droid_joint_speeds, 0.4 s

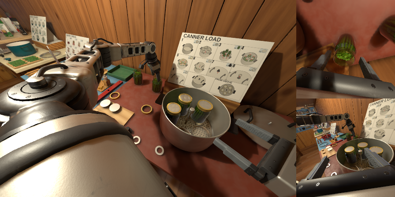R joints 49 55 -67 128 -73 19 -43, 358 4 252, 17 97 -18, 99 -17 0, 105. L joints 81 62 -88 60 95 -68 -22, 542 488 131, 25 -9 -97, 32 95 0, 82. Torso joints 423. Base. Head 49 45. Camera 94 61 519, 47 53 -70, 75 -66 0

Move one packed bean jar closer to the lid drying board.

[0.00, 0.00, 0.00, 0.00, 0.00, 0.00, 0.00, 0.04, -0.20, -0.15, 0.02, -0.19, 0.02, 0.18, -0.06, 0.13, 0.000, 0.000, 0.000, 0.000, 0.00, 0.00]
